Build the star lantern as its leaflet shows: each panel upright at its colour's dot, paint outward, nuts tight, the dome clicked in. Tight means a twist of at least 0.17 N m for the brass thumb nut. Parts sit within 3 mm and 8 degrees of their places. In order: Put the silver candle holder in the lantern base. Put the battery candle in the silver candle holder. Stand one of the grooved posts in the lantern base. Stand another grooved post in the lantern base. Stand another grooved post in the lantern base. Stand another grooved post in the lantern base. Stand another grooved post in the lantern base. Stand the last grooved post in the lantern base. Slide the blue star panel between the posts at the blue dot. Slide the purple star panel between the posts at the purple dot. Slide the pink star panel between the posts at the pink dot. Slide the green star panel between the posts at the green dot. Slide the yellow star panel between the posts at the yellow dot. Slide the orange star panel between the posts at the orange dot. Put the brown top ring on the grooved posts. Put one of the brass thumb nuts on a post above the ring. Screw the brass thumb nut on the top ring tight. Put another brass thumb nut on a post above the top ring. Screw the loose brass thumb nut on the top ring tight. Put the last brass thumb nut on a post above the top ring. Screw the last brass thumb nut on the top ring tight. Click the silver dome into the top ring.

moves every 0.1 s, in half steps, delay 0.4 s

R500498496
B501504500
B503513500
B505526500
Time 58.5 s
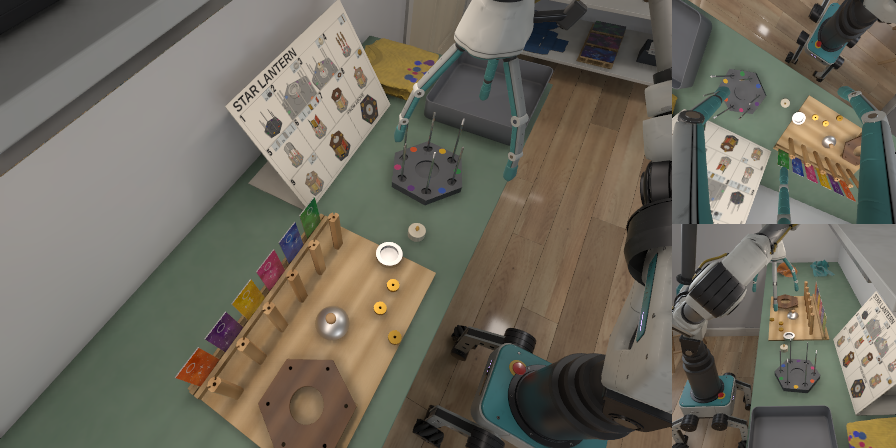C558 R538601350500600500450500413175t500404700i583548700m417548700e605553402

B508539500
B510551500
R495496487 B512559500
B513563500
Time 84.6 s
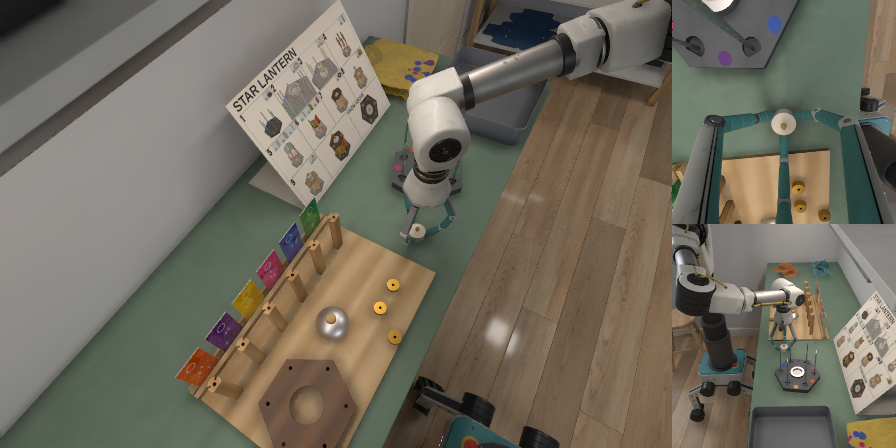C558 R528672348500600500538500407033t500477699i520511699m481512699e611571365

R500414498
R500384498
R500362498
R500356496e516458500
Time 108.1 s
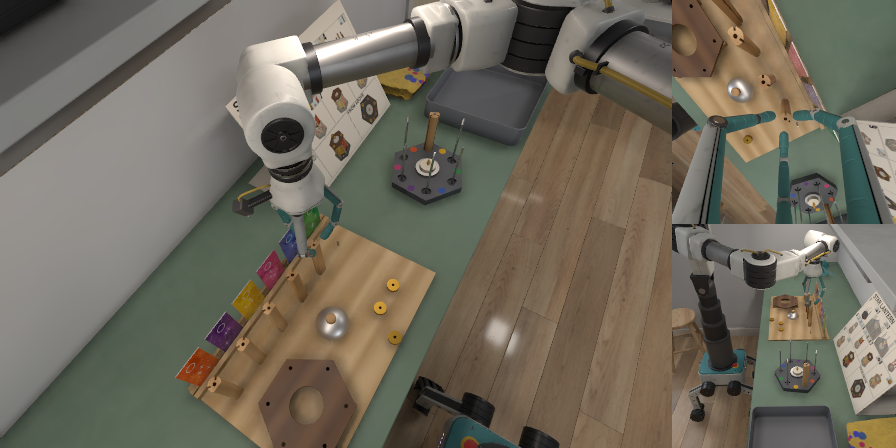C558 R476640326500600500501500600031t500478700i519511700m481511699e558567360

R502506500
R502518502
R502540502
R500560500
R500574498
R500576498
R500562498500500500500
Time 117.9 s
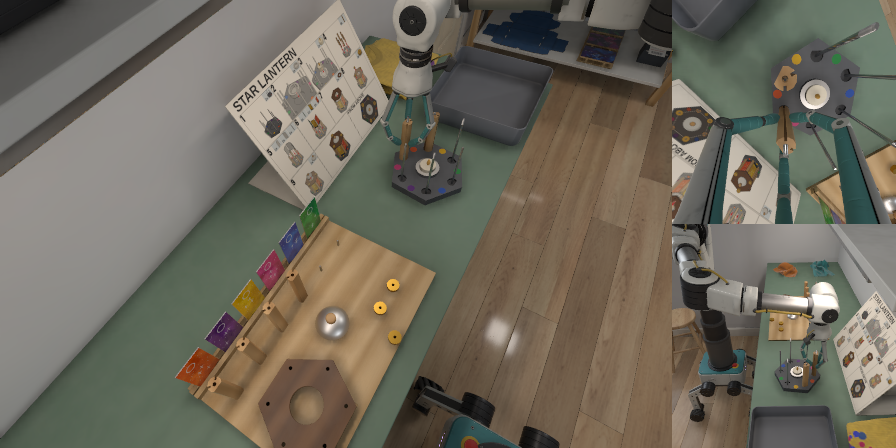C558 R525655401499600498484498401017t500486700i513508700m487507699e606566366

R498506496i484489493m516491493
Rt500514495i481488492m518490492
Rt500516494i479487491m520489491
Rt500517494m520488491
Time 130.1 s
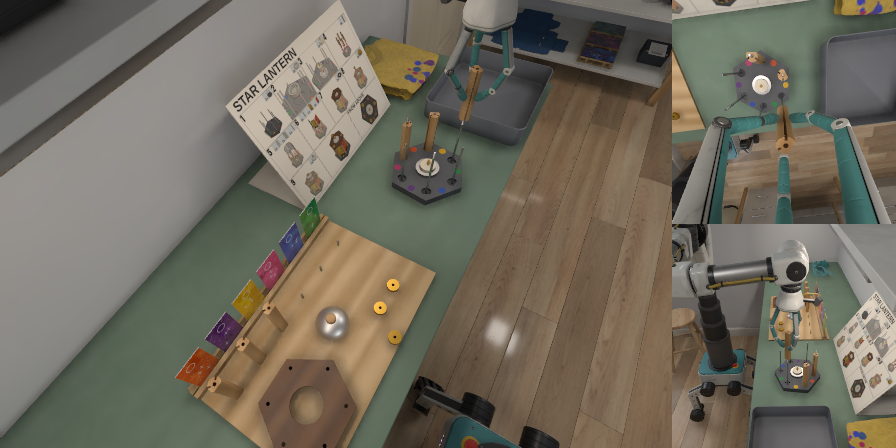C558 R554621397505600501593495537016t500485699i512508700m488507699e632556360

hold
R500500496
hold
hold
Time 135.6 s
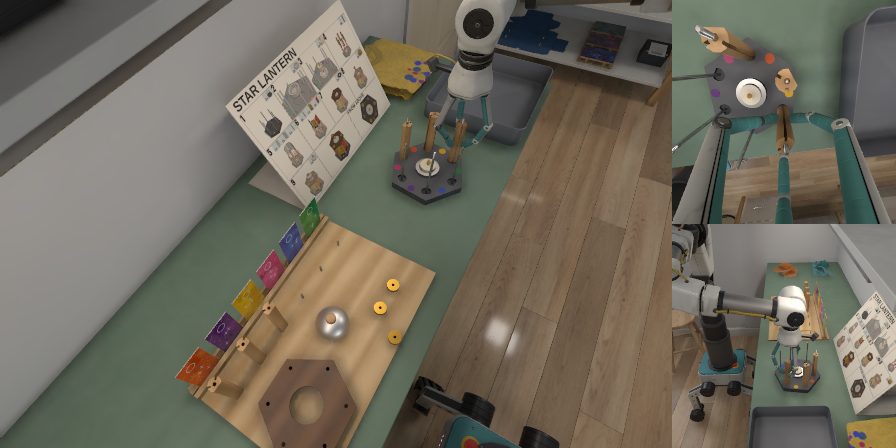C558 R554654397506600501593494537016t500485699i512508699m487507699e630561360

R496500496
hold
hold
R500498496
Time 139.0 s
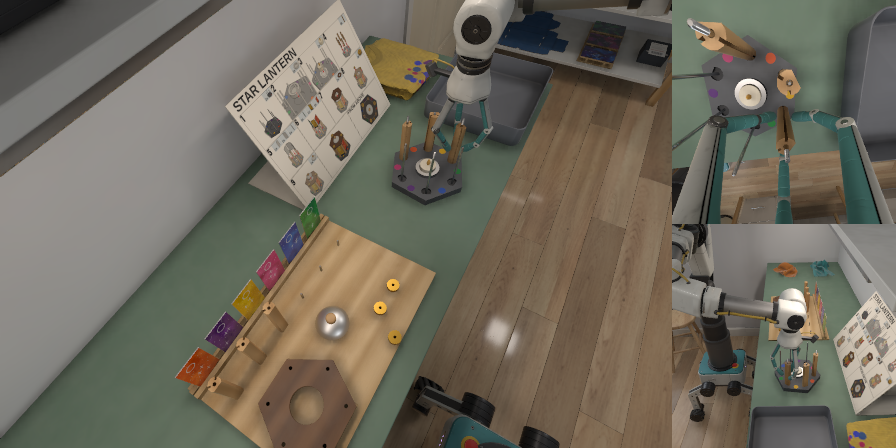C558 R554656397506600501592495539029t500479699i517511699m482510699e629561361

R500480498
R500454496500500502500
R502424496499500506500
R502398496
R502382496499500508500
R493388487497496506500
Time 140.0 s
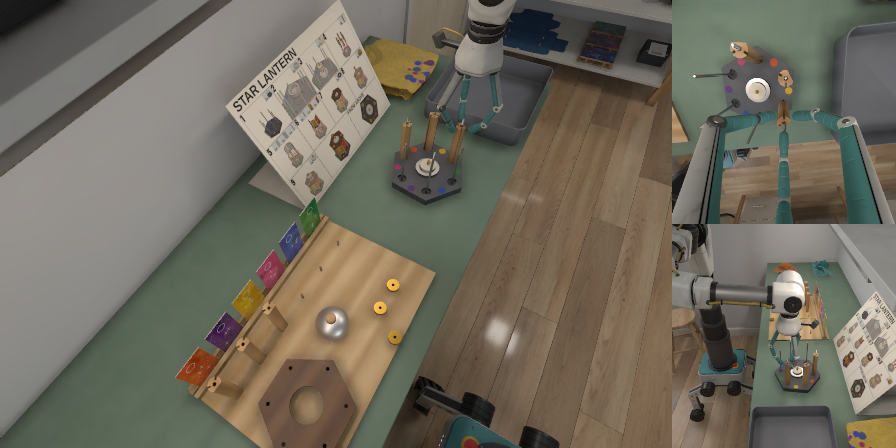C558 R554639397502600501592498539031t500478699i519511699m481511699e633558359

R398494394500466500500e437506526
R390498385500464500500e423504529
R389498383500462500500e411502528
R389498381500462500500
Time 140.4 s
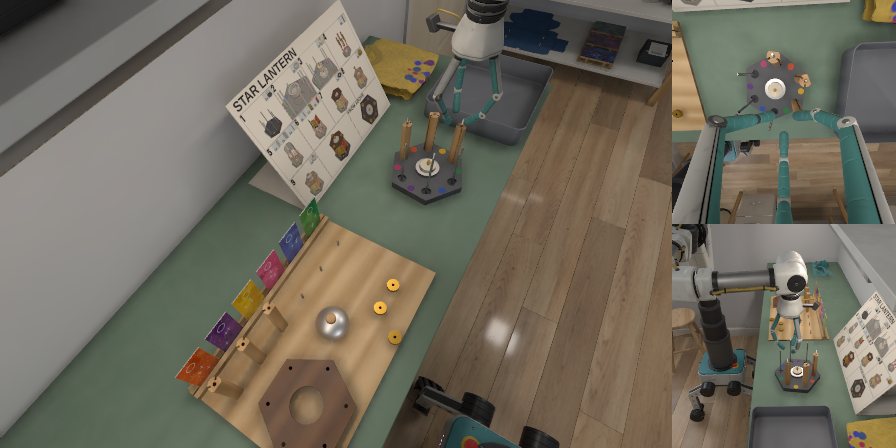C558 R547630389500600500588500547031t500478699i519511699m481511699e632558360

R389496381500460500500
R387496381500462500500
R387496381500462500500
R387498381498462500500e375510508
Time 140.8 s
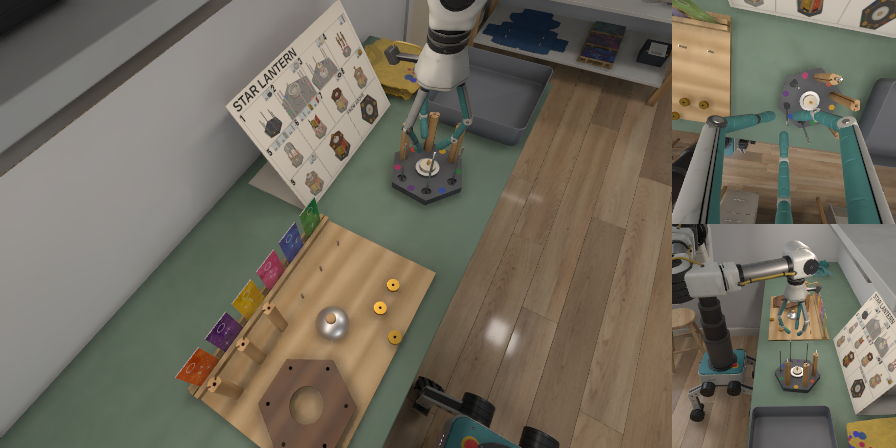C558 R529630371500600500577500564031t500478699i519511699m481511699e620559364

R387498381498460500500
R387496381500460502500
R389496381500462502500
R389496381500462502500
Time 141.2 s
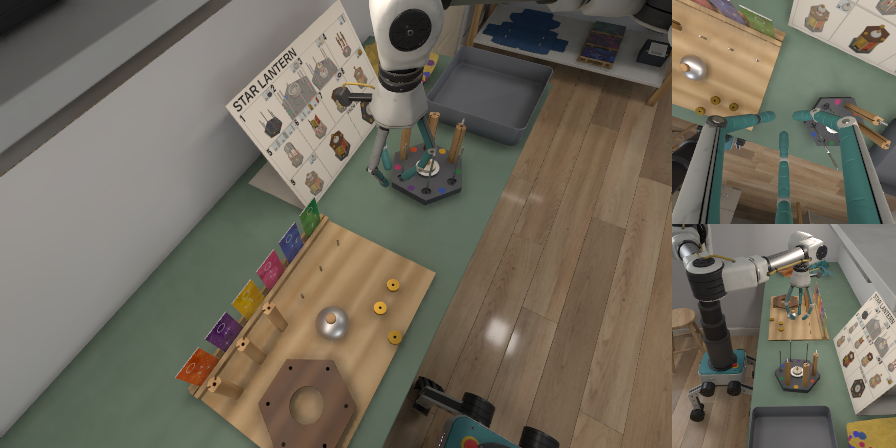C558 R511630352500600500561499579031t500478699i519511699m481511699e600561367

R389498381500462502500
R387498383500462502500
R387498381500462502500
R391500383500462500500
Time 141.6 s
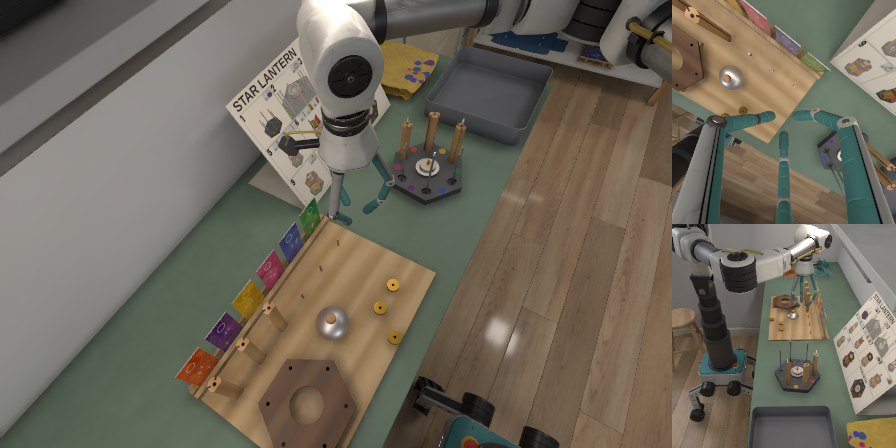C558 R493630333500600500542500591031t500478699i519511699m481511699e577562366

R394504387500462500500e380498432
R409518403500468502500
R429536423500476502500
R455548449500484502500
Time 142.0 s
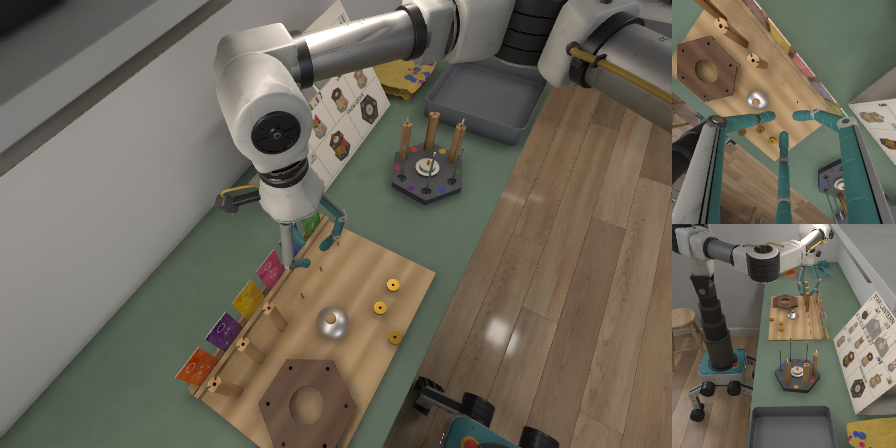C558 R474630314500600500522500598031t500478699i519511699m481511699e554563359

R476548474
R491536489
hold
hold
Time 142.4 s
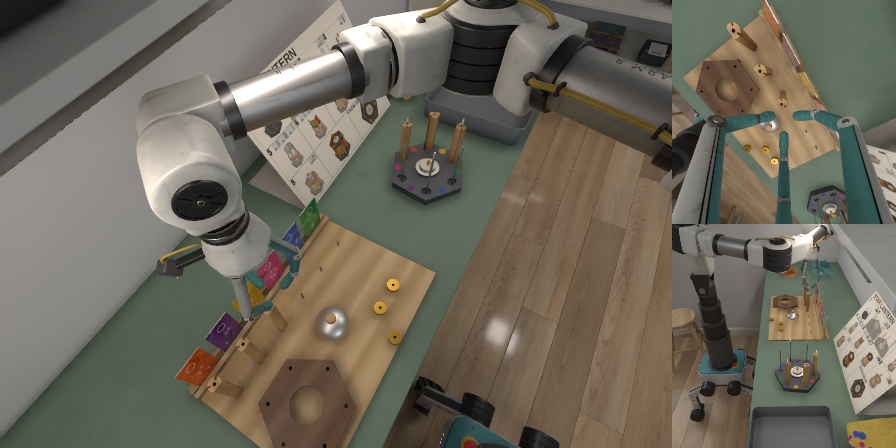C558 R459633299501600500505500600031t500478699i519511699m481511699e535563347

hold
hold
hold
hold
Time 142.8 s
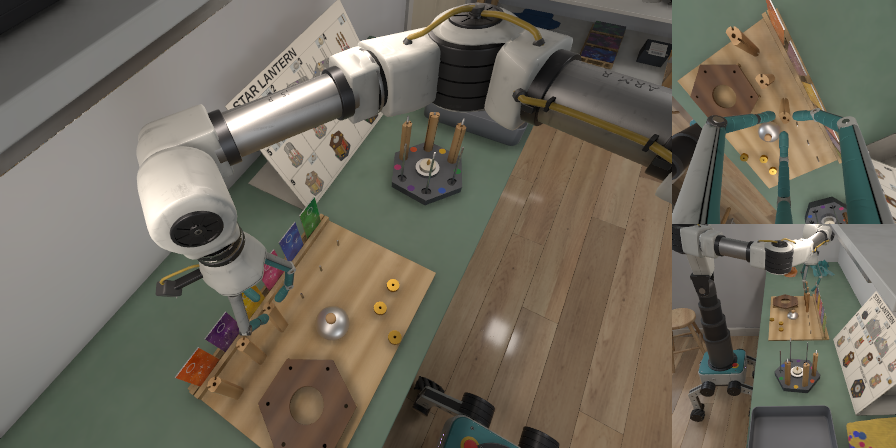C558 R457639297500600500502500600031t500478699i519511699m481511699e532567345

hold
R502508496
R502520496
R502542496
R500558498
R500572498
R500576498
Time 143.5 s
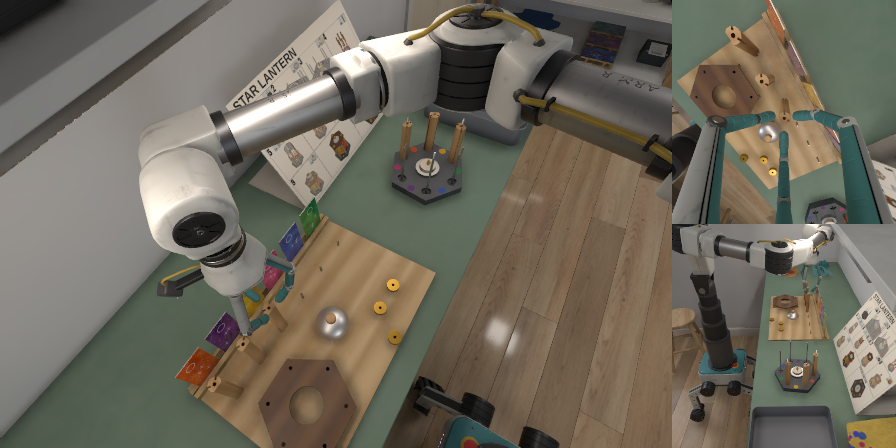C558 R458640297500600500502500600031t500478699i519511699m481511699e532567345

R500564498
R502546496
R500524496
hold
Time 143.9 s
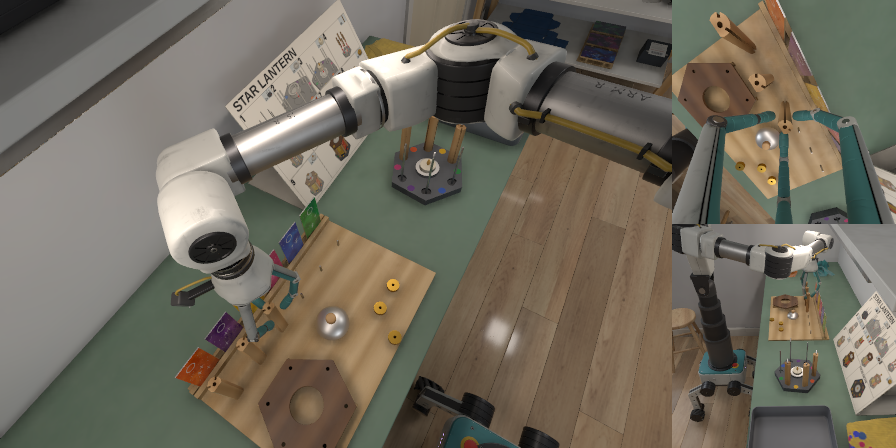C558 R458650297500600500502500600031t500478699i519511699m481511699e532571344

hold
hold
hold
Rt500505500i496497500m504498500
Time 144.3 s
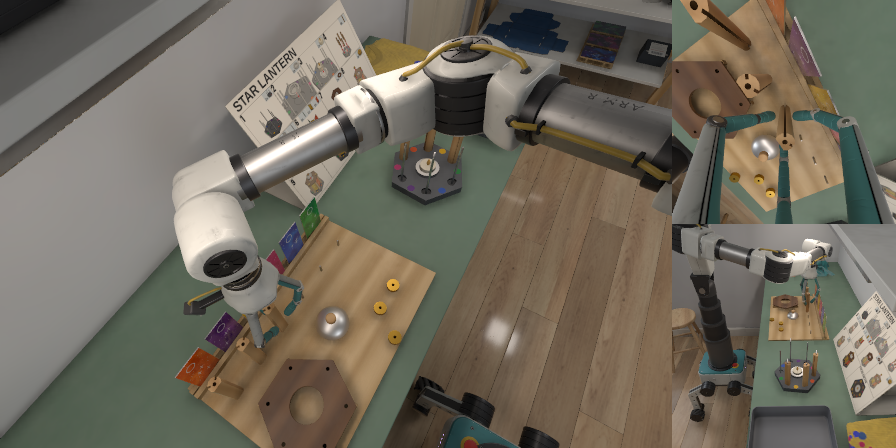C558 R458657297500600500502500600031t500478699i519511699m481511699e533575343

hold
Rt500505500i496498500m504498500
Rt500505500i496498500m504498500
Rt500505500i496498500m504498500
Rt500501499i498499499m502499499
Rt500506497i491494496m509494496
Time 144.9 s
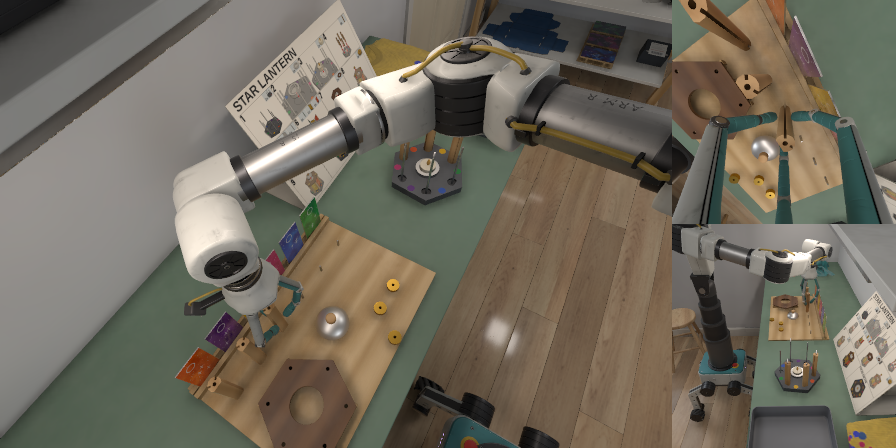C558 R458658297500600500502500600023t500482699i516509699m484509699e533576343

Rt500512495i483490493m517490493
Rt500516494i479488491m521488491
hold
R500490498
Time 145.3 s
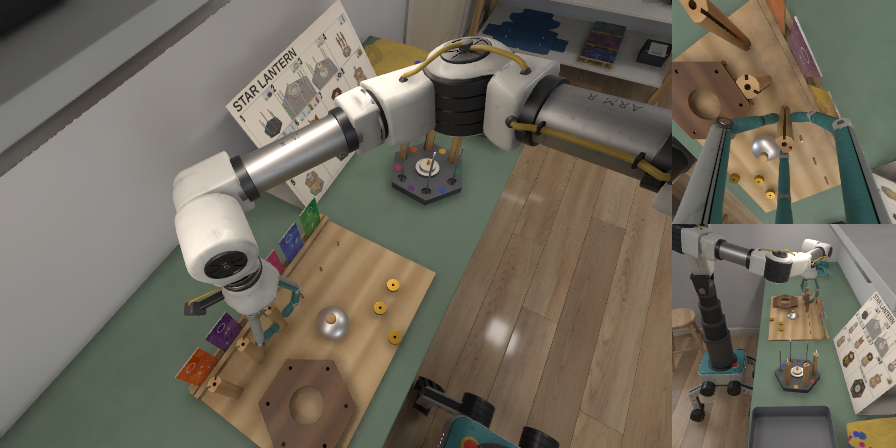C558 R457658297500600500502500600019t500485700i514508700m486509700e533576343

R500478498
R502454498500502500500
R504426500500506500500
R511398511500518500500
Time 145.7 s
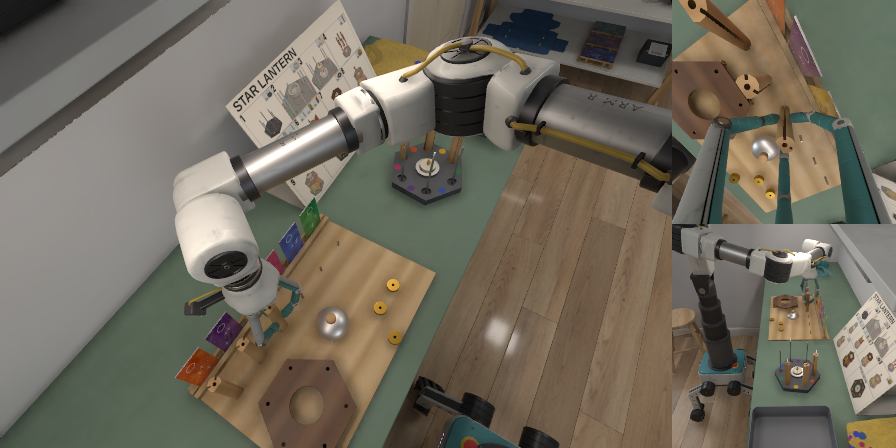C558 R458658297500600500502500600016t500487698i513508699m487508699e533576343

R522378526500538500500
R538368544500558500500
R549366559502574500500
R559378574502582498500
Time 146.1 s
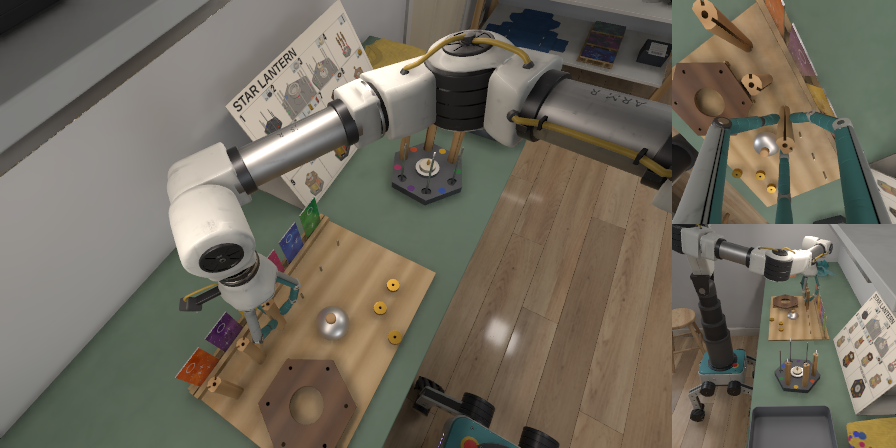C558 R458652297500600500503500600016t500487698i513508699m487508699e533573344

R572402589500586498500
R582436606500588498500
R591464617500588498500
R597484624500586498500
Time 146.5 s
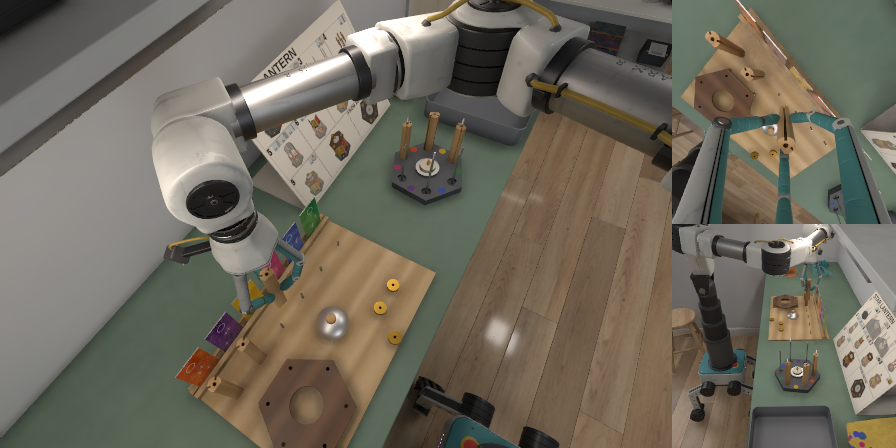C558 R462632303499600500530501595016t500487698i513508699m487508699e538564350

R598494626500584498500
R600498626500584498500t500514496
R600498626500584498500
R600496626500584498500e629494520
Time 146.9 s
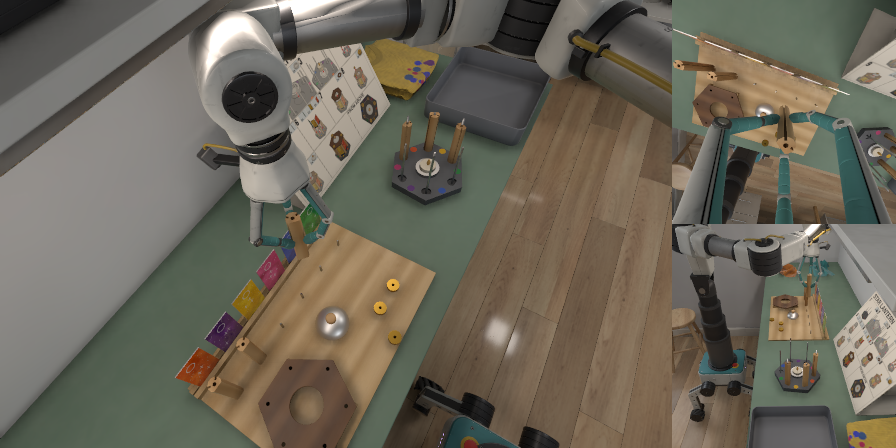C558 R474620320499600500572500570016t500487698i513508699m487508699e554559359

R598496626502584498500
R598496626502584498500
R598498626502584500500
R597498624500582500500
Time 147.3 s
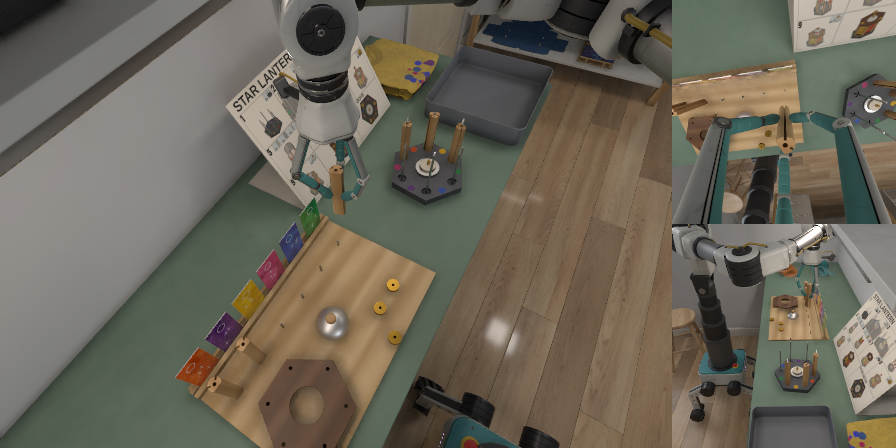C558 R490619341500600499596500529016t500487698i513508699m487508699e575559366

R591498617502576500500
R579500600502566498500
R563504578502552498500
R543512552500536498500
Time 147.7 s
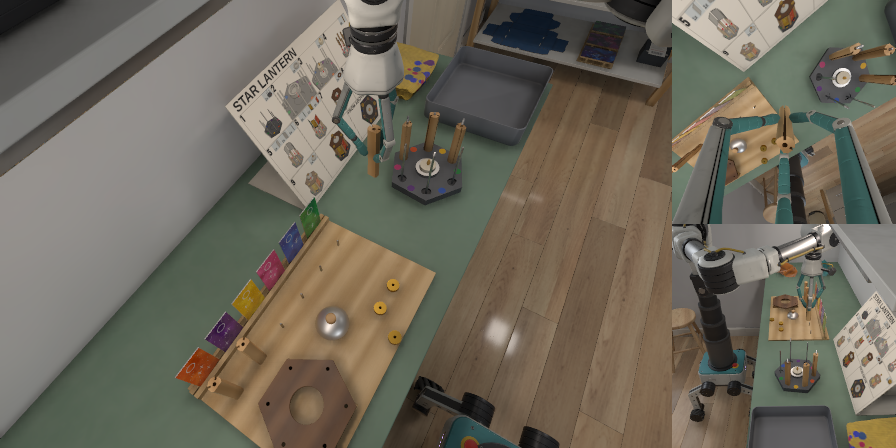C558 R506619362500600500598500482016t500487698i513508699m487508699e594558368

R525520529500522500500
R513520511502510500500
hold
R502504498
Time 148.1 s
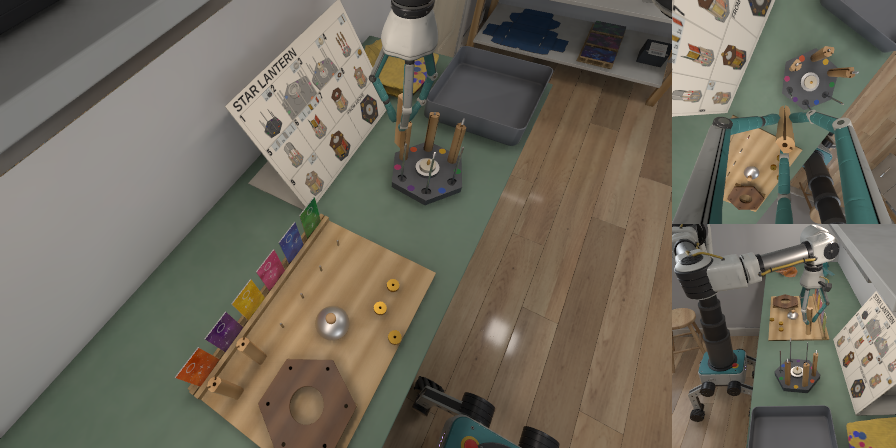C558 R520620381500600500584500445016t500487698i513508699m487508699e607558367

hold
Ri479489491m520487491
hold
hold
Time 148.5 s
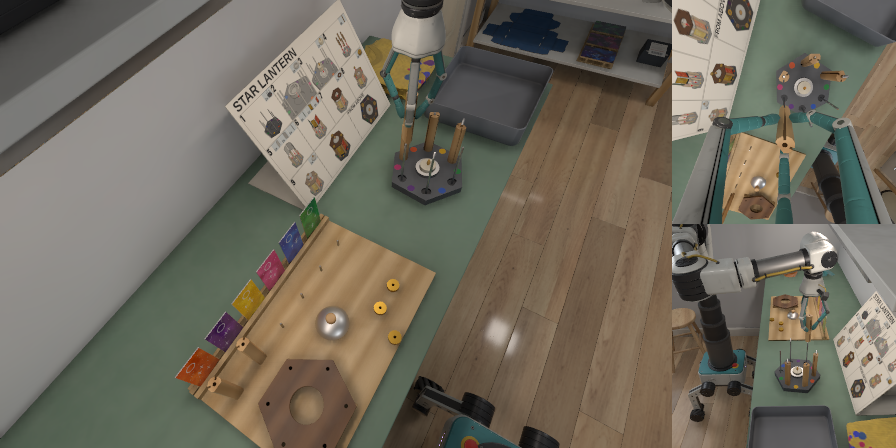C558 R523623385500600500578500437016t500487698i513508699m487508699e610559366

hold
hold
hold
R498500496498498502500
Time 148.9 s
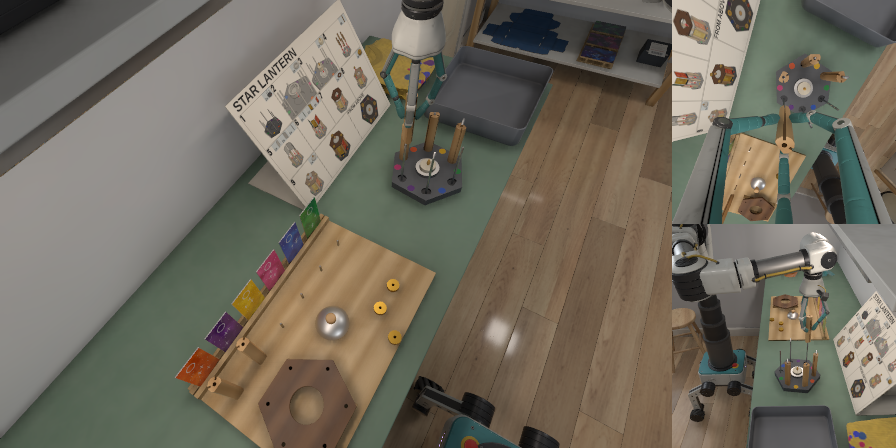C558 R523623385500600500578500437016t500486699i513508699m487507699e610559366

R498504498496496504500
R500508498m521489491
R500506498
R500506496498498500500
R500504496
R500504496
